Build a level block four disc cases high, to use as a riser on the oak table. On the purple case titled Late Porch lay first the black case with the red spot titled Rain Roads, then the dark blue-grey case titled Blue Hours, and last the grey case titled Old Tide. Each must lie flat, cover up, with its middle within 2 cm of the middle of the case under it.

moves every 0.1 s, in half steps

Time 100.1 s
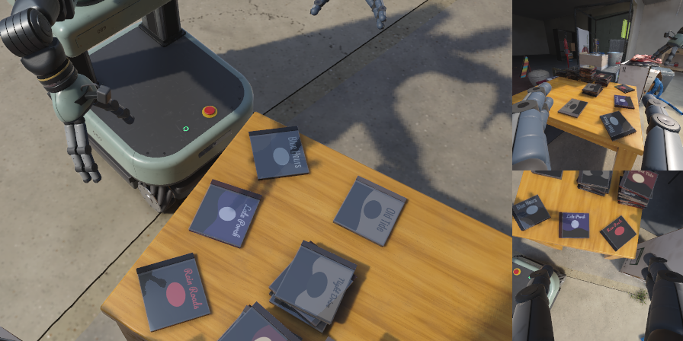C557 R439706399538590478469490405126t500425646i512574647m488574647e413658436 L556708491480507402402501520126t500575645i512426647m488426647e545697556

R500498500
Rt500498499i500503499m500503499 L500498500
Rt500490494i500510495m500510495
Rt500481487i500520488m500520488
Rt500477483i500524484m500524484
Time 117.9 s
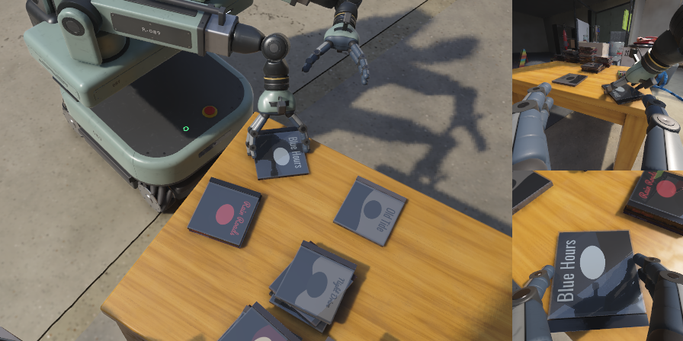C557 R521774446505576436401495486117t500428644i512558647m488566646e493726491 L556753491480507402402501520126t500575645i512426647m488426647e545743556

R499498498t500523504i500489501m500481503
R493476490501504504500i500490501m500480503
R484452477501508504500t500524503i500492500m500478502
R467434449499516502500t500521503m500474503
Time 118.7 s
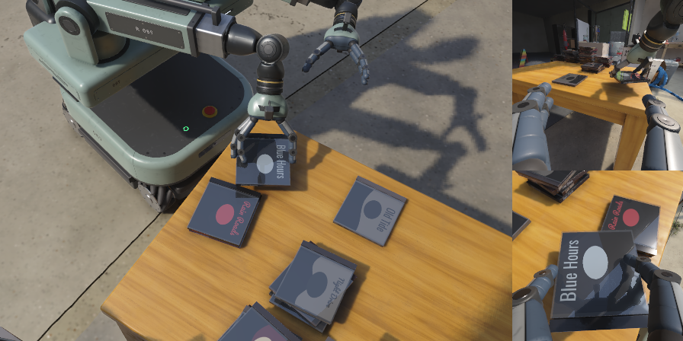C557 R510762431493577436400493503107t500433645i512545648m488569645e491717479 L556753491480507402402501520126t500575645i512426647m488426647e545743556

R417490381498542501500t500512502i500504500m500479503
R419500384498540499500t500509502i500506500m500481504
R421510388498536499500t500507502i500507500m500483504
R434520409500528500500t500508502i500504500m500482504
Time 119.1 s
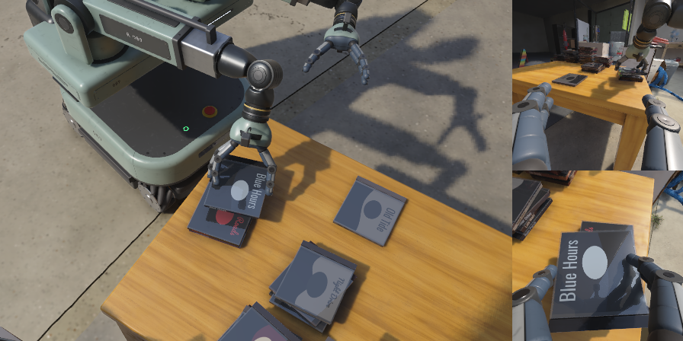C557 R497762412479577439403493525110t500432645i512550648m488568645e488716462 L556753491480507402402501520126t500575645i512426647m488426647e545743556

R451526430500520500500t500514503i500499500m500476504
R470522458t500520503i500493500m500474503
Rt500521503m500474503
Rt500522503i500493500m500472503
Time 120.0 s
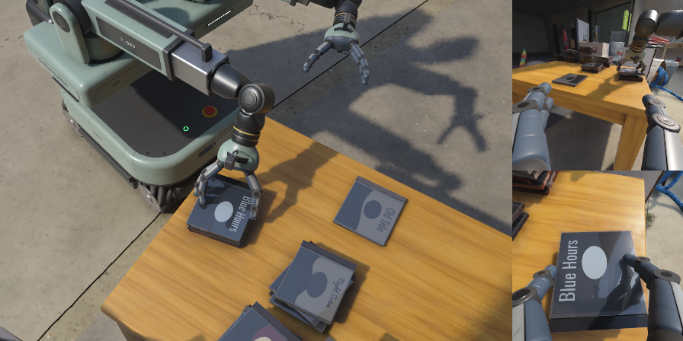C557 R490765403474577441406493533108t500432645i512545648m488567645e486720454 L556753491480507402402501520126t500575645i512426647m488426647e545743556

R500512500t500508501i500508499m500485502
R500512500t500511502i500503499m500481503
R500512500t500515503i500498500m500479503
R500508500t500517503i500496500m500477503
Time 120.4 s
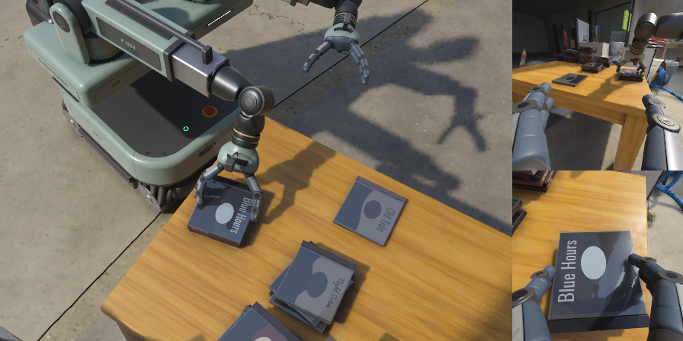C557 R490768403474577441406493533112t500430644i512551647m488567645e486721454 L556753491480507402402501520126t500575645i512426647m488426647e545743556

R500506500t500518503i500495500m500476503
Rm500477503
Rt500516503i500499500m500478503
Rt500514503i500501500m500480503
Rt500512503i500503500m500482503
Rt500510503i500504500m500483503
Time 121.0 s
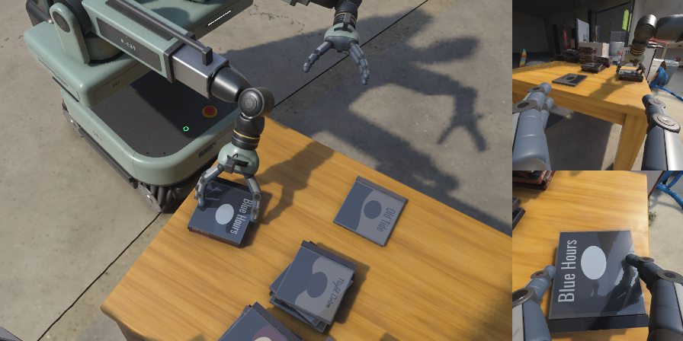C557 R490769403474577441406493533110t500431644i512548647m488567645e486722454 L556753491480507402402501520126t500575645i512426647m488426647e545743556

Rt500507502m500488502
R500500500t500503501i500499500m500496501
Rt500499500m500501500
Rt500497500i500501500m500503500
R502496501t500495499i500504500m500505500
R514476502500496500500t500489498i500521500m500513498
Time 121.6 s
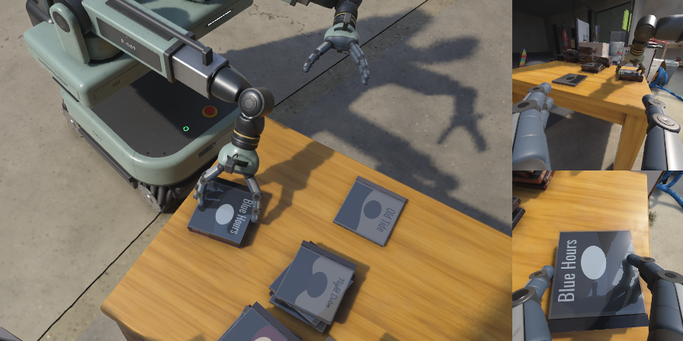C557 R490769403474577441406493533117t500427644i512551647m488570645e486722454 L556753491480507402402501520126t500575645i512426647m488426647e545743556

R533454501502490501500t500481491i500533492m500522489
R564444501504476501500t500486493i500533490m500516492
R595450502506460502500m500508495
R619462505506446502500
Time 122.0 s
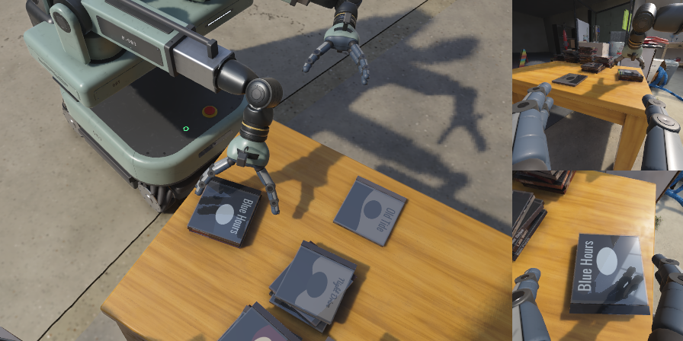C557 R498761403480578440403492523126t500410637i512585640m488589637e491716454 L556753491480507402402501520126t500575645i512426647m488426647e545743556

R629476505508438502500
R634486504508432502500t500501500i500501499
R634494504510428503500
R634500503510426503500
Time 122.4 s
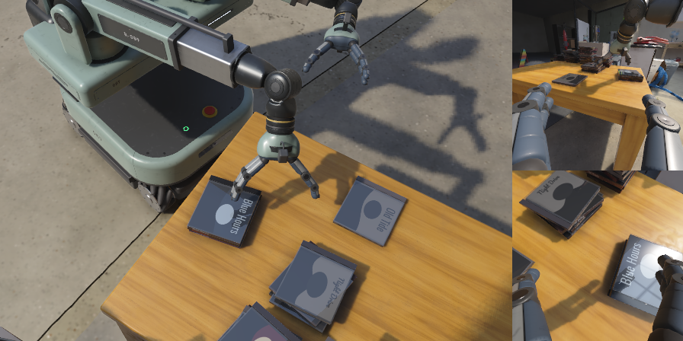C557 R520759404500580440401490487126t500411636i512588638m488589637e499712454 L556753491480507402402501520126t500575645i512426647m488426647e545743556

R632504502510426501500
R632508502510424501500
R632512502510424501500
R634516503510426501500
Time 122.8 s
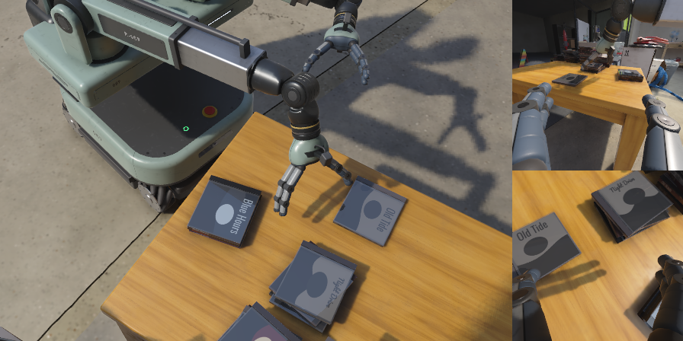C557 R542760405522584450415491448126t500411636i512588638m488589637e508711449 L556753491480507402402501520126t500575645i512426647m488426647e545743556

R635522501510430501500
R631528500508436500500
R623534499508444500500
R598540500506458500500
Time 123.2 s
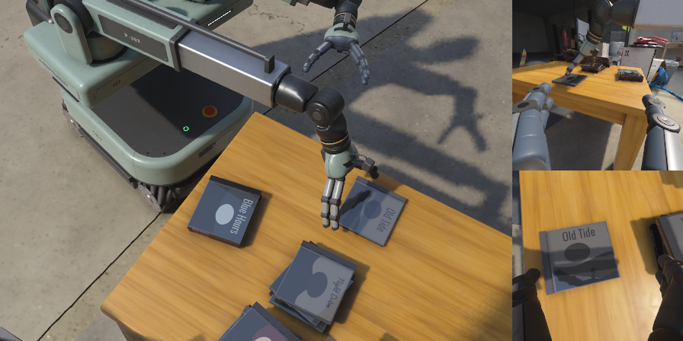C557 R564764405537586465440493421126t500411636i512588638m488589637e521713440 L556753491480507402402501520126t500575645i512426647m488426647e545743556

R570542501504472499500
R539532501
hold
hold
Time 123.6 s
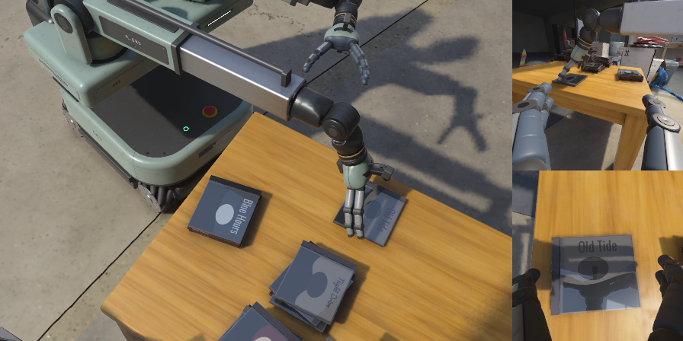C557 R573770405541587471450494414126t500411636i512588638m488589637e527718437 L556753491480507402402501520126t500575645i512426647m488426647e545743556

R502500501
hold
hold
R500508500
R499516502
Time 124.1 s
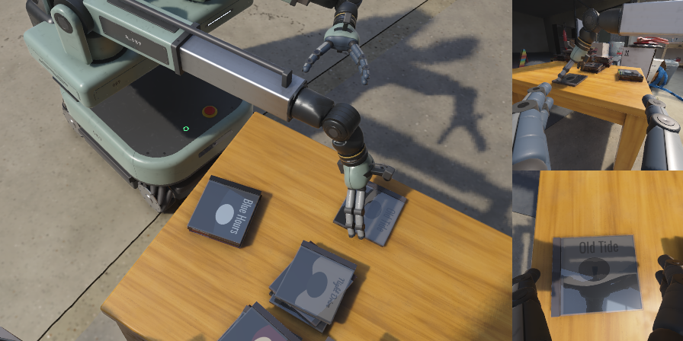C557 R573770405541587471450495414126t500411636i512588638m488589637e527718437 L557753491480507402402501520126t500575645i512426647m488426647e545743556

R499522502
R500522500
R500518500
R500512500
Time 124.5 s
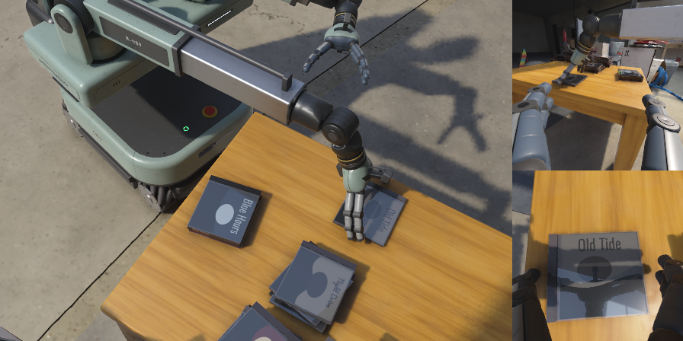C557 R573774406541587471450495414126t500411636i512588638m488589637e527721437 L557753491480507402402501520126t500575645i512426647m488426647e545743556

R500506500
hold
hold
hold
Rt500504503i500493504m500494504
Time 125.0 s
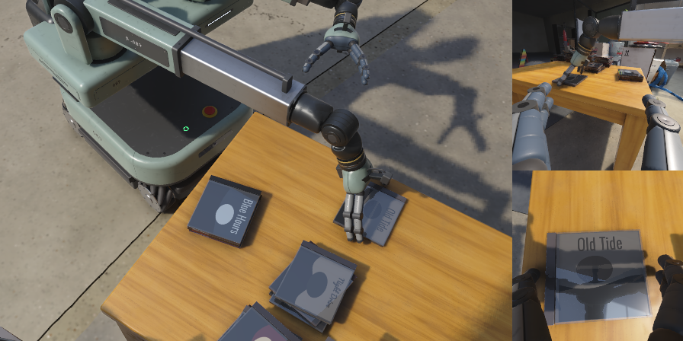C557 R573775406541587471450495414126t500411636i512588638m488589637e527722437 L556753491480507402402501520126t500575645i512426647m488426647e545743556

Rt500510507i500487508m500488508
Rt500511507m500488508
Rt500512507i500489506m500488506
Rt500512505i500490503m500488503
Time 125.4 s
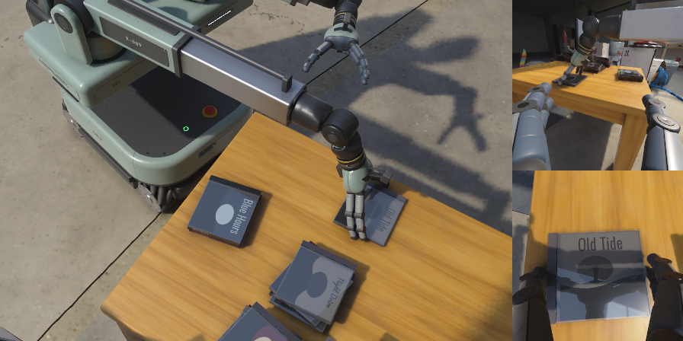C557 R574774406541587471450495414126t500417641i512576645m488578645e527722437 L556753491480507402402501520126t500575645i512426647m488426647e545743556

Rt500511504i500496501m500499500
Rt500502501i500499501
Rt500503501i500498501m500499501
Rt500504502i500495502m500495503
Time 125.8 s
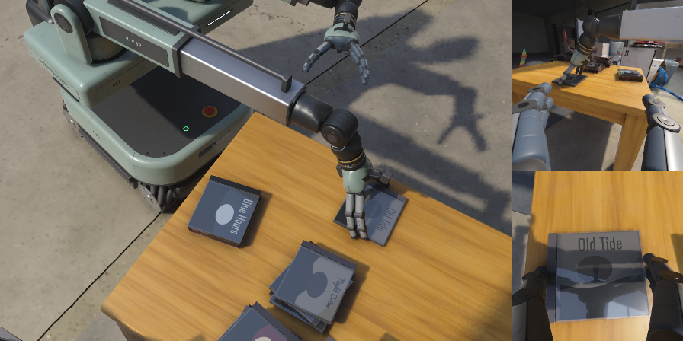C557 R574774406541587472450496414126t500419642i512572647m488577645e527722436 L556753491480507402402501520126t500575645i512426647m488426647e545743556

Rt500507503i500494501m500492503
Rt500509505i500493501m500491504
Rt500510505
R500504500499498502500
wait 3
Rt500514505i500493501m500487504
Rt500521507i500488502m500481505
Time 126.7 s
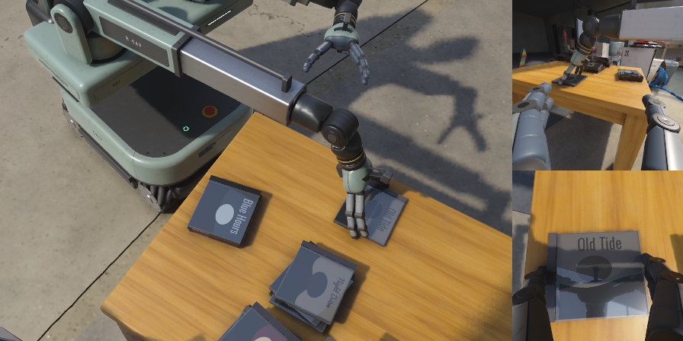C557 R573774406541587472450495413126t500420643i512568647m488576646e527722436 L556753491480507402402501520126t500575645i512426647m488426647e545743556

R496488499t500524508i500486503m500479506
R488462497t500524508i500488502m500478506
R468430495498498501500m500477506
R441408496498496499500
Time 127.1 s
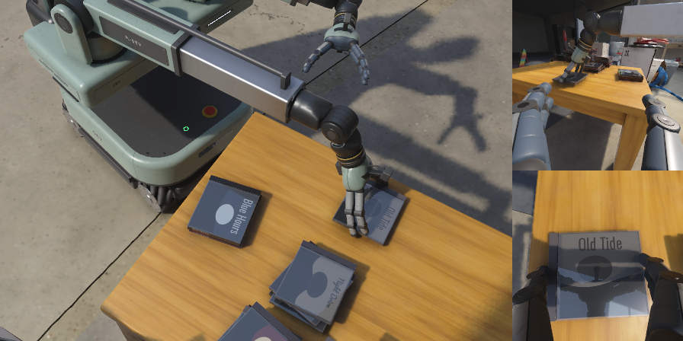C557 R572770405541587472451495413126t500422644i512565647m488575646e526718436 L557753491480507402402501520126t500575645i512426647m488426647e545743556

R407408497500494500500
R383422496500492500500
R368438496500490500500
R358456495500490500500
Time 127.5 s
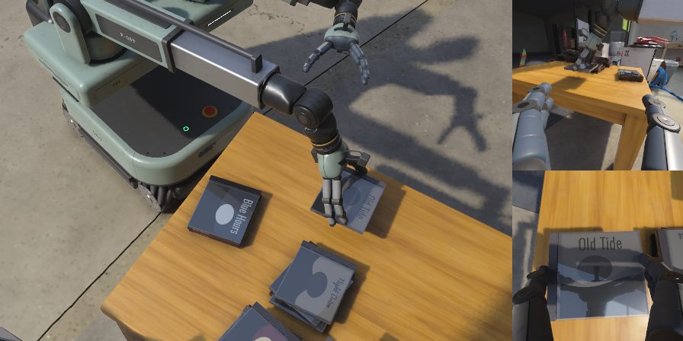C557 R558758405542587473453495412126t500421644i512565647m488575646e510707436 L556753491480507402402501520126t500575645i512426647m488426647e545743556

R356468495500488500500
R352480494500488500500
R352488494499488502500
R350496495499490502500
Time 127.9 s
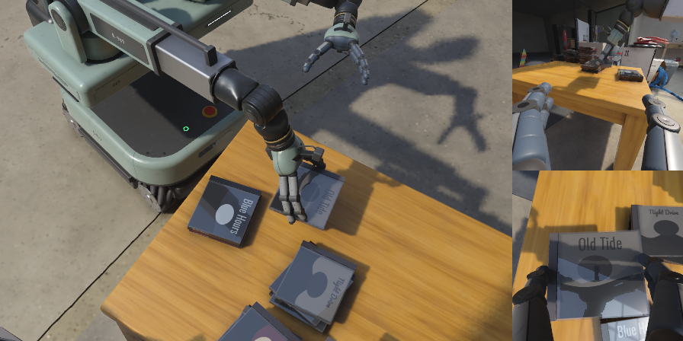C557 R532753404544586476460494409126t500422644i512565647m488575646e487704436 L556753491480507402402501520126t500575645i512426647m488426647e545743556

R352502496499490502500
R352508496500490500500
R354518494502490501500
R360530494502492501500
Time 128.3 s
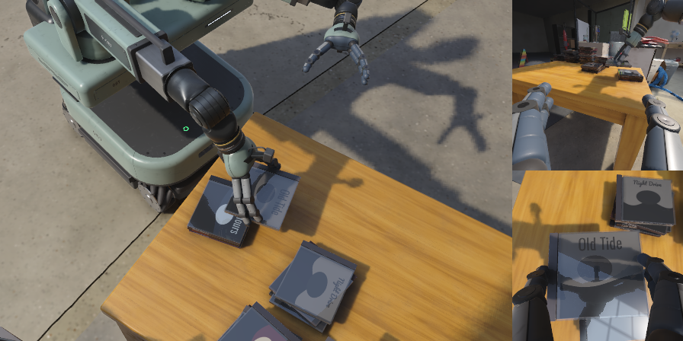C557 R508754403545586478465494406126t500422644i512565647m488575646e466706436 L556753491480507402402501520126t500575645i512426647m488426647e545743556

R381542495502494501500
R412552496500496500500
R446546499t500522507m500476506
R473530499499498502500
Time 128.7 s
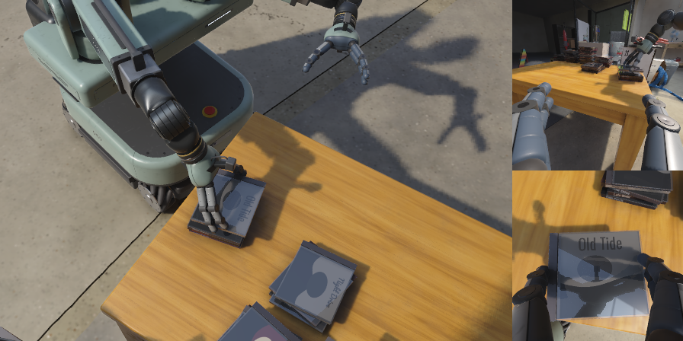C557 R492762402546586480468495405126t500421644i512565647m488575646e451712436 L556753491480507402402501520126t500575645i512426647m488426647e545743556

R489514501
hold
hold
hold
R500504500
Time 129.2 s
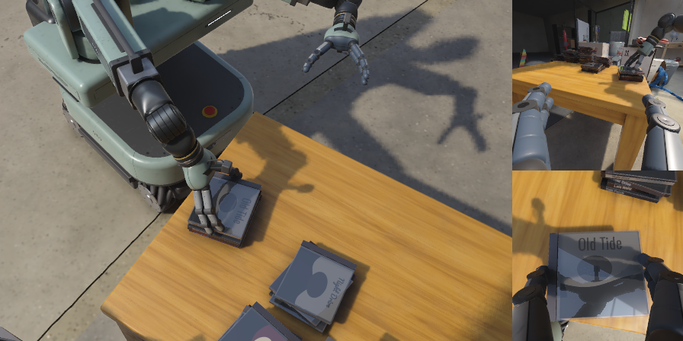C557 R490764403546587480469494405126t500421644i512565647m488575646e450713437 L556753491480507402402501520126t500575645i512426647m488426647e545743556

R500508500
R500512500
R500512500
R500510500
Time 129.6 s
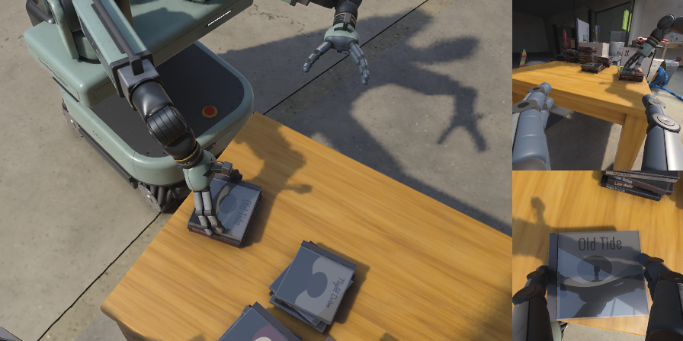C557 R490765403545587480469494405126t500421644i512564647m488575646e450715437 L556753491480507402402501520126t500575645i512426647m488426647e545743556

R500508500t500521507m500475506
hold
hold
hold
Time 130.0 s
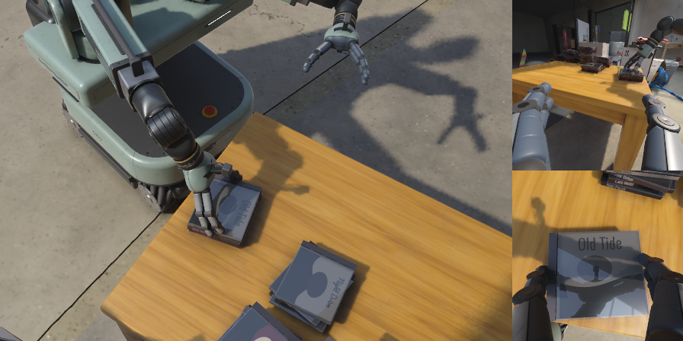C557 R491766403546587480469495405126t500421644i512564647m488575646e450715436 L556753491480507402402501520126t500575645i512426647m488426647e545743556

R500502500t500510504i500494501m500488504
Rt500501500i500501500m500501500
Rt500498499i500502500m500502499
R500496500t500496498i500505500m500504498
R498474501t500491494i500517495m500509495
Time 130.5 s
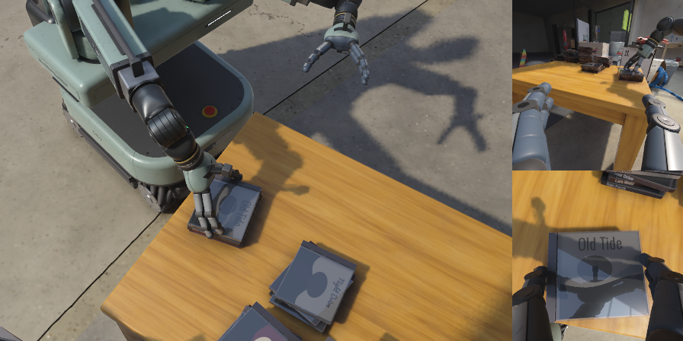C557 R491766403546587480469495405126t500418642i512566647m488578645e450716436 L556753491480507402402501520126t500575645i512426647m488426647e545743556

R491446504t500485488i500528486m500517488
R474418511t500491493i500521489m500512492
R457402519t500496497i500511493m500506495
R440402527t500501501
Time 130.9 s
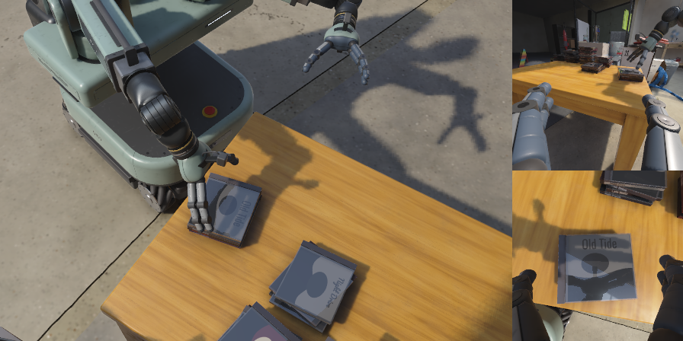C557 R487756404545587480469494405126t500407634i512590637m488591636e448707438 L556753491480507402402501520126t500575645i512426647m488426647e545743556

R433410531
R434428529
R445448524
R463468514
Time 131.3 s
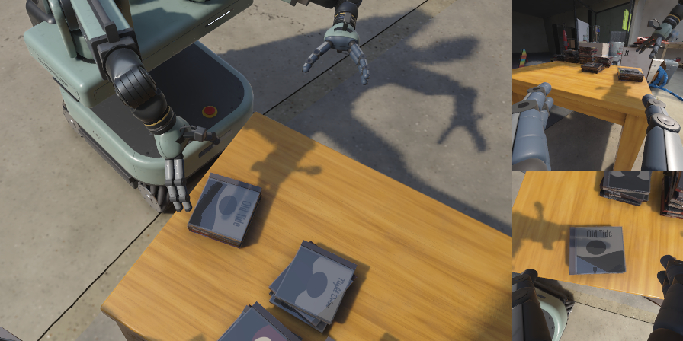C557 R477743409546587480469494405126t500408635i512591636m488590636e439698443 L556753491480507402402501520126t500575645i512426647m488426647e545743556

hold
hold
hold
hold
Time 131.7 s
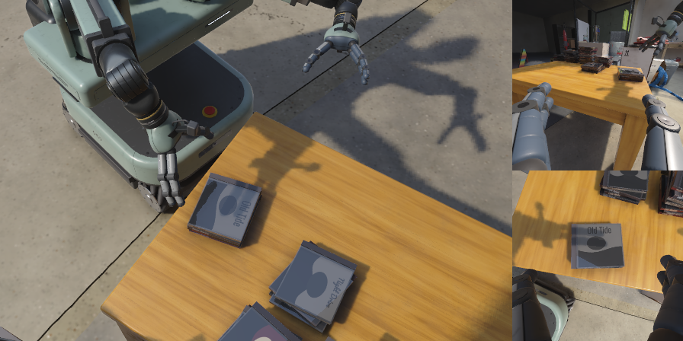C557 R475742410545587480469494405126t500408635i512591636m488590636e437697443 L556753491480507402402501520126t500575645i512426647m488426647e545743556

hold
hold
hold
hold
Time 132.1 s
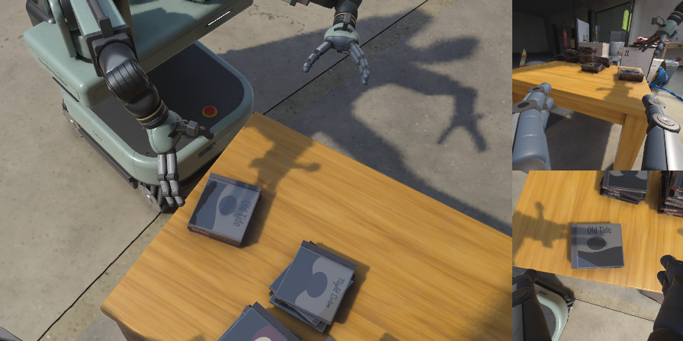C557 R475741409545587480469494405126t500408635i512591636m488590636e437697443 L556753491480507402402501520126t500575645i512426647m488426647e545743556

hold
hold
hold
hold
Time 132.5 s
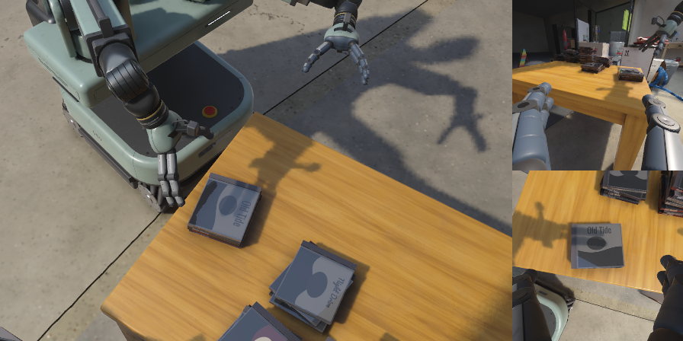C557 R475741409545587480469494405126t500408635i512591636m488590636e437697443 L556753491480507402402501520126t500575645i512426647m488426647e545743556

done
